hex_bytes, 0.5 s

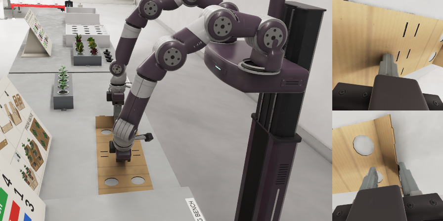R -166 655 1416, 1 100 -4, -19 4 98, 45. L -116 688 1135, -10 82 56, -15 -57 81, 0. Base. Camera 704, 3 39 92, 100 -7 0

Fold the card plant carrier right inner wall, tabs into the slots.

80770981A38B801809D7D8017F47FA800800800FFF800800800
